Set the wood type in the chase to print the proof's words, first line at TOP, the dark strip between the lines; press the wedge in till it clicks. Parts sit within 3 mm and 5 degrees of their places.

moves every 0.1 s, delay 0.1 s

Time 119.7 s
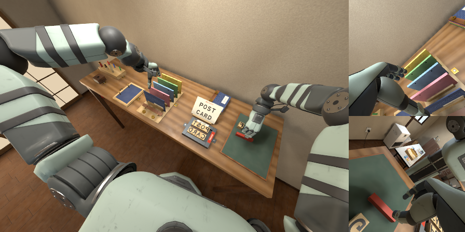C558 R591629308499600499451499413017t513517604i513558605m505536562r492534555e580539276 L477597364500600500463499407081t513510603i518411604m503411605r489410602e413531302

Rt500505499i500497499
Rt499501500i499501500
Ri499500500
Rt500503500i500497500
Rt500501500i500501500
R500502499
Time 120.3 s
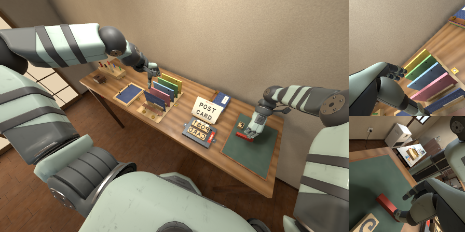C558 R593630308500600500451500413014t513520604i513556605m505536562r492534555e582541276 L477597364500600500463499407081t513510603i518411604m503411605r489410602e414531302

R499509500
R499516501
R499516501
R500513500
R500509498
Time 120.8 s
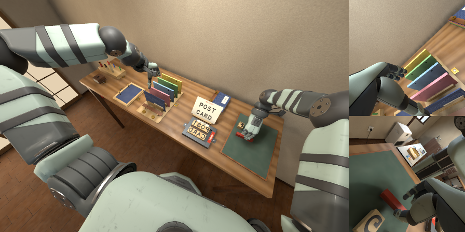C558 R593637309500600500451500413015t513520604i513559605m505536562r492534555e582545278 L477597364500600499463499407081t513510603i518411604m503411605r489410602e413531302

R500506498t500501500i500498500
R500504498t500504500i500495500
R500502499
Ri500495500
Rt500503500i501495500
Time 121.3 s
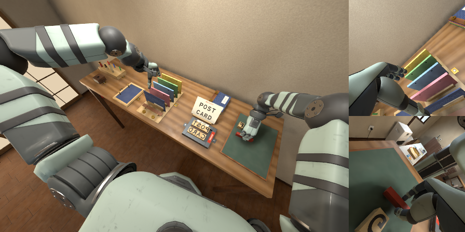C558 R593640309500600500451500413009t513523604i513555605m505536562r492534555e582548279 L477597364500600500463499407081t513510603i518411604m503411605r489410602e413531302

Ri501495500
Rt500503500i501495500
Rt500503500i500496500
Rt499500500i500498499
R500497499t500504499i500494498m500500499
